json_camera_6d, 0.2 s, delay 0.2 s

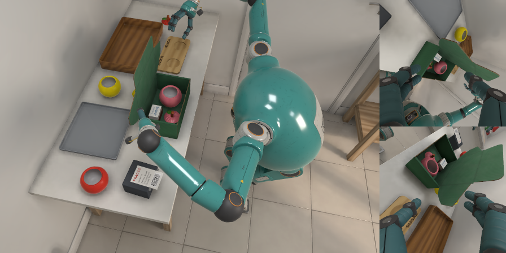R -53 -447 1406, -45 88 17, -55 -12 -83, 84, tips 0 -51 145, 12 50 147, -12 50 147. L -161 -13 1113, -17 -24 95, -37 -88 -29, 84, tips 0 51 146, 12 -50 147, -12 -50 146. Base. Camera 1968, 3 -56 -82
{"right": {"position": [-0.053, -0.447, 1.406], "rotation": [0.707, 0.463, -0.535, -0.546, -0.124, -0.829], "gripper": 0.084, "thumb": [0.000, -0.051, 0.145], "index": [0.012, 0.050, 0.147], "middle": [-0.012, 0.050, 0.147]}, "left": {"position": [-0.161, -0.013, 1.113], "rotation": [-0.914, 0.400, -0.061, -0.367, -0.883, -0.292], "gripper": 0.084, "thumb": [0.000, 0.051, 0.146], "index": [0.012, -0.050, 0.147], "middle": [-0.012, -0.050, 0.146]}, "base": [0.000, 0.000, 0.000]}

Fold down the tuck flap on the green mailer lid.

{"right": {"position": [-0.124, -0.430, 1.352], "rotation": [0.782, 0.253, -0.569, -0.555, -0.129, -0.821], "gripper": 0.085, "thumb": [0.000, -0.052, 0.146], "index": [0.012, 0.051, 0.147], "middle": [-0.012, 0.051, 0.147]}, "left": {"position": [-0.206, -0.088, 1.120], "rotation": [-0.925, 0.338, 0.173, -0.375, -0.885, -0.277], "gripper": 0.085, "thumb": [0.000, 0.051, 0.145], "index": [0.012, -0.050, 0.147], "middle": [-0.012, -0.050, 0.146]}, "base": [0.000, 0.000, 0.000]}
